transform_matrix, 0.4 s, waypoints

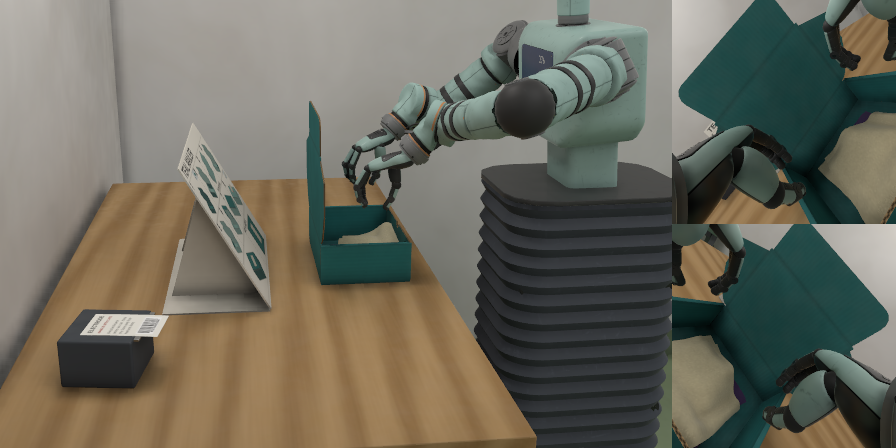R 450 -32 151, 17 0 -99, 97 17 16, 28, tips 13 19 104, 18 59 105, 3 60 105. L 451 149 151, 16 0 -99, -97 18 -16, 28, tips 13 -19 104, 17 -60 105, 3 -60 105. Base. Camera 707 1694 600, -11 -95 -30, -99 11 0
right matrix: -0.172 0.971 0.166 0.450 0.985 0.174 0.000 -0.032 -0.029 0.164 -0.986 0.151; gripper: 0.028; thumb: 0.013 0.019 0.104; index: 0.018 0.059 0.105; middle: 0.003 0.060 0.105
left matrix: -0.176 -0.971 0.163 0.451 -0.984 0.179 0.004 0.149 -0.033 -0.159 -0.987 0.151; gripper: 0.028; thumb: 0.013 -0.019 0.104; index: 0.017 -0.060 0.105; middle: 0.003 -0.060 0.105
base: 0.000 0.000 0.000

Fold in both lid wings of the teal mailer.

right matrix: -0.171 0.968 0.181 0.450 0.985 0.174 0.001 -0.032 -0.030 0.179 -0.983 0.154; gripper: 0.032; thumb: 0.013 0.015 0.104; index: 0.018 0.063 0.105; middle: 0.003 0.063 0.105
left matrix: -0.176 -0.968 0.179 0.451 -0.984 0.178 -0.004 0.151 -0.028 -0.177 -0.984 0.152; gripper: 0.032; thumb: 0.013 -0.015 0.104; index: 0.017 -0.064 0.105; middle: 0.003 -0.063 0.105
